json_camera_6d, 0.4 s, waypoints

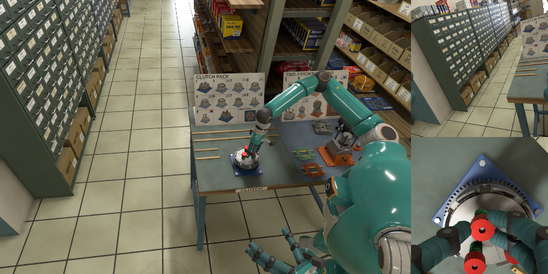R 240 76 1231, -4 71 71, -64 52 -56, 15, tips 0 -16 144, 12 15 146, -12 17 146. L 177 284 683, -56 -54 63, 78 -7 62, 126, tips 0 75 145, 12 -74 147, -12 -74 147. Base. Camera 1011, 4 -72 -70
{"right": {"position": [0.240, 0.076, 1.231], "rotation": [0.764, 0.478, -0.433, -0.644, 0.520, -0.561], "gripper": 0.015, "thumb": [0.000, -0.016, 0.144], "index": [0.012, 0.015, 0.146], "middle": [-0.012, 0.017, 0.146]}, "left": {"position": [0.177, 0.284, 0.683], "rotation": [0.295, -0.836, -0.463, 0.778, -0.072, 0.625], "gripper": 0.126, "thumb": [0.000, 0.075, 0.145], "index": [0.012, -0.074, 0.147], "middle": [-0.012, -0.074, 0.147]}, "base": [0.000, 0.000, 0.000]}

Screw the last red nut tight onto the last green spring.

{"right": {"position": [0.242, 0.076, 1.231], "rotation": [-0.018, 0.703, -0.711, -0.999, -0.046, -0.020], "gripper": 0.000, "thumb": [0.000, -0.011, 0.142], "index": [0.012, 0.009, 0.144], "middle": [-0.012, 0.010, 0.144]}, "left": {"position": [0.178, 0.284, 0.684], "rotation": [0.294, -0.836, -0.463, 0.778, -0.072, 0.624], "gripper": 0.126, "thumb": [0.000, 0.075, 0.145], "index": [0.012, -0.074, 0.147], "middle": [-0.012, -0.074, 0.147]}, "base": [0.000, 0.000, 0.000]}
